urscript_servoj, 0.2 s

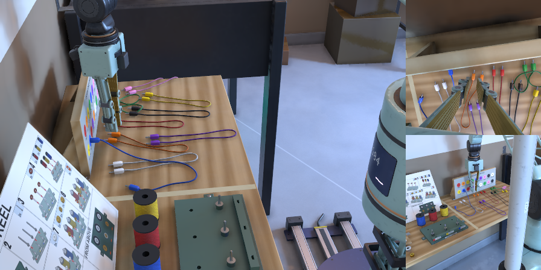R joints 17 49 97 1 34 -3, 814 -234 72, 0 1 -100, -25 -97 -1, 22. Torso joints 160. Base. Camera 649 902 766, -6 -83 -56, -100 9 -2
servoj([0.2926, 0.8597, 1.6981, 0.0133, 0.5848, -0.0466])
rq_move(223)
set_torso([0.160])
set_base([0.000, 0.000, 0.0000])

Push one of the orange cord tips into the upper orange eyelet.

servoj([0.2887, 0.8741, 1.7011, -0.0071, 0.5658, -0.0246])
